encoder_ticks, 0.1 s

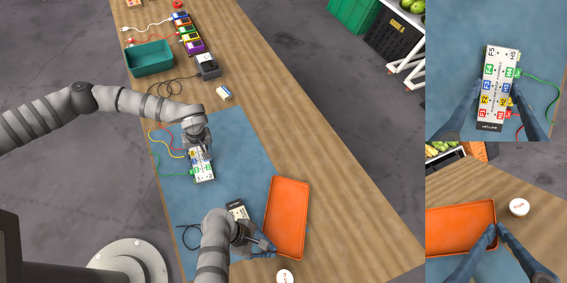R joints 87 21 -118 78 -160 90 91, 708 -239 22, 53 -48 -70, -68 -73 -1, 2. L joints 78 25 -89 64 -123 96 -93, 648 166 28, -2 -7 -100, -98 22 0, 69. Camera 515 -240 871, 22 46 -86, 89 -46 -2
3033,2286,705,2931,229,3074,3087,2,2941,2336,1039,2780,647,3144,991,69

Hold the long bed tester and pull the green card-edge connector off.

3051,2250,671,2927,268,3113,3122,0,2937,2337,1043,2782,648,3141,998,59
